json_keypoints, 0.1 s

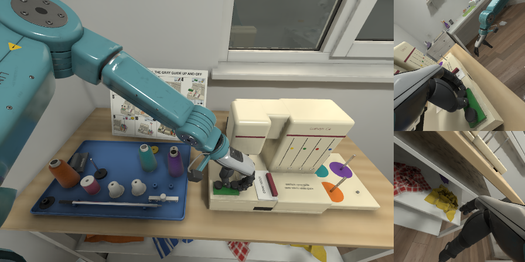R 341 -361 678, 0 0 -100, 100 0 0, 96, tips 15 -12 123, 21 106 124, 4 106 125. L 425 29 915, 0 0 -100, -36 93 0, 16, tips 15 -32 124, 24 -63 125, 7 -63 126. Base. Head 22 42. Camera 161 32 1332, 69 28 -67, 38 -93 0
{"right": {"points": [341.2, -360.6, 798.1, 283.2, -360.8, 678.1, 399.2, -360.7, 678.1], "thumb": [15.0, -12.0, 123.1], "index": [21.2, 105.6, 124.2], "middle": [4.0, 106.3, 125.3]}, "left": {"points": [425.2, 28.5, 1035.0, 419.0, 45.6, 915.0, 432.0, 11.8, 915.0], "thumb": [14.7, -31.7, 124.4], "index": [24.0, -62.9, 125.4], "middle": [6.7, -62.8, 125.5]}, "base": [0.0, 0.0, 0.000], "head": [0.386, 0.730]}

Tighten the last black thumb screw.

{"right": {"points": [341.1, -360.6, 797.9, 283.1, -360.7, 677.9, 399.1, -360.6, 677.9]}, "left": {"points": [424.0, 26.2, 1033.9, 414.5, 43.7, 914.1, 432.9, 11.1, 913.7], "thumb": [14.8, -31.6, 124.1], "index": [24.2, -63.7, 125.1], "middle": [6.7, -63.6, 125.0]}, "base": [-0.1, 0.0, 0.000]}
